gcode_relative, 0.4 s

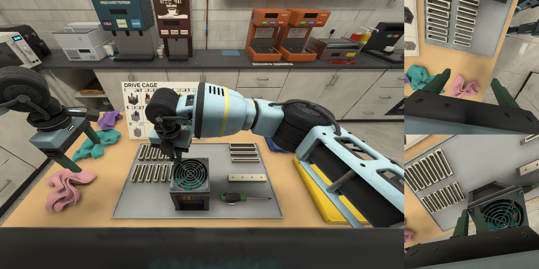R 390 91 186, 0 0 -100, -18 -98 0, 15. L 366 347 244, 0 1 -100, -100 1 0, 93. Base. Head 0 46. Camera 116 1 587, 69 0 -72, 0 -100 0

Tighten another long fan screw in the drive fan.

T1 G91 G1 X-0.3 Y0.5 Z0.0 A0.1 B0.1 C0.7 S0.0
